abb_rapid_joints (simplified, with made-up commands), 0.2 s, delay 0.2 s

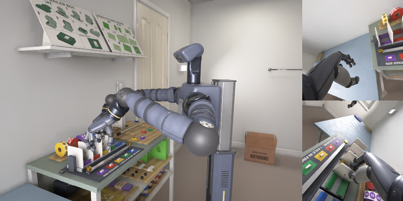R joints 84 37 -86 98 89 -52 -7, 550 -40 110, 2 4 -100, 42 91 5, 1, tips 14 37 124, 24 53 125, 6 53 125, -10 43 56, -22 42 51. L joints 69 78 -53 125 70 -79 45, 478 330 193, 0 0 -100, -100 0 0, 38, tips 15 -20 124, 24 -73 125, 6 -73 125, -10 -40 66, -22 -39 59. Torso joints 680. Base. Camera 300 1069 492, -2 -99 -16, -100 2 0
T_ROB_R: MoveAbsJ [84.4,37.1,-85.8,97.6,89.5,-51.9,-6.5], v10, fine, tool0;
T_ROB_R: g_MoveTo 0.7;
T_ROB_R: Set_thumb [14.4,37.3,123.6];
T_ROB_R: Set_index [23.7,53.4,124.9];
T_ROB_R: Set_middle [5.8,52.5,124.7];
T_ROB_R: Set_ring [-10.1,43.1,55.9];
T_ROB_R: Set_little [-21.9,41.9,51.1];
T_ROB_L: MoveAbsJ [69.3,78.3,-53.4,124.9,69.6,-79.2,44.8], v10, fine, tool0;
T_ROB_L: g_MoveTo 38.2;
T_ROB_L: Set_thumb [15.2,-19.9,124.2];
T_ROB_L: Set_index [23.7,-73.0,125.3];
T_ROB_L: Set_middle [6.3,-73.3,125.3];
T_ROB_L: Set_ring [-10.0,-40.2,66.1];
T_ROB_L: Set_little [-21.8,-38.8,59.3];
Set_torso [679.5];
Set_base [0.0,0.0,0.0];

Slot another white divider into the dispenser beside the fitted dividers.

T_ROB_R: MoveAbsJ [84.8,37.2,-85.6,97.8,89.7,-52.4,-6.4], v20, fine, tool0;
T_ROB_R: g_MoveTo 6.1;
T_ROB_R: Set_thumb [14.5,33.9,124.0];
T_ROB_R: Set_index [23.8,56.5,125.2];
T_ROB_R: Set_middle [5.9,55.5,125.3];
T_ROB_R: Set_ring [-10.2,43.4,55.7];
T_ROB_R: Set_little [-21.2,41.0,51.7];
T_ROB_L: g_MoveTo 38.5;
T_ROB_L: Set_thumb [14.9,-19.4,124.2];
T_ROB_L: Set_index [24.1,-73.4,125.8];
T_ROB_L: Set_middle [6.2,-72.9,125.4];
T_ROB_L: Set_ring [-10.0,-40.2,66.2];
T_ROB_L: Set_little [-21.1,-39.3,58.5];
